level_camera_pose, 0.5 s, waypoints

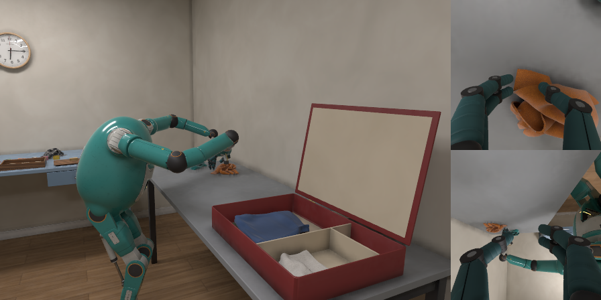R -47 381 1714, -32 64 70, -91 -1 -41, 40, tips 0 -29 145, 12 28 147, -12 28 146. L -88 556 2321, 0 100 -1, 23 1 97, 41, tips 0 29 145, 12 -28 147, -12 -29 146. Base. Camera 608, 0 18 98, 100 0 0
R488595678468564570409499459040t500500500i500500500m500500500 L478639830500600499523501597041t500500500i500500500m500500500 B500500500

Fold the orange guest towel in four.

Rt500501500m500501500 L479647830500600499523501597040
